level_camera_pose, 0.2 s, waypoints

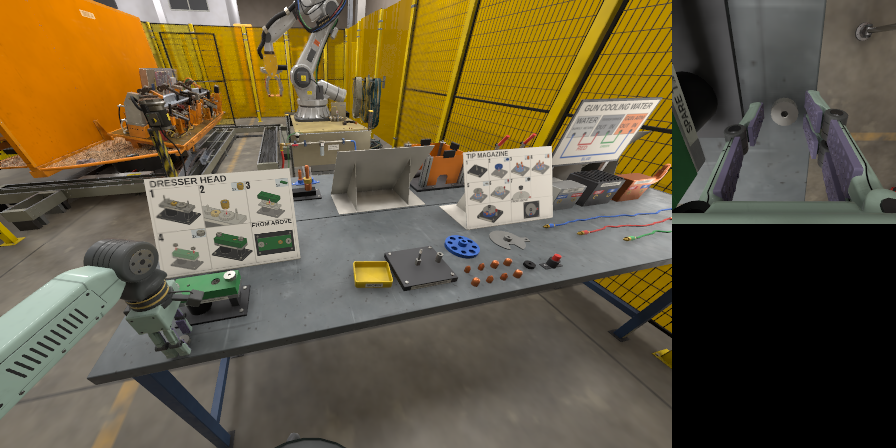R -355 508 271, -1 100 0, 21 0 -98, 42. Base. Camera 533, 0 57 82, 100 0 0
R411627318499600500521500402042 B500500500

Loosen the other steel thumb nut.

R411624318499600500517500401042
